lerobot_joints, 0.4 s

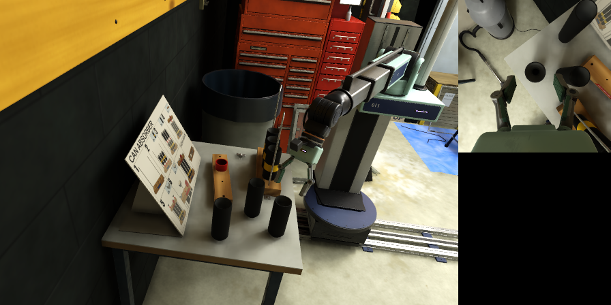R joints 32 90 165 161 0 -62 0, 803 -480 180, 40 -26 -88, -54 -84 0, 70. Torso joints 629. Camera 1521 -625 731, -84 -5 -54, -12 99 9
{"j1.pos": 32.5, "j2.pos": 90.1, "j3.pos": 165.0, "j4.pos": 161.0, "j5.pos": -0.2, "j6.pos": -62.0, "j7.pos": 0.3, "grip.pos": 73, "t1.pos": 629.5}

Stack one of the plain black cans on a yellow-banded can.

{"j1.pos": 32.7, "j2.pos": 90.1, "j3.pos": 166.9, "j4.pos": 162.9, "j5.pos": 0.0, "j6.pos": -61.7, "j7.pos": -0.1, "grip.pos": 73, "t1.pos": 629.5}
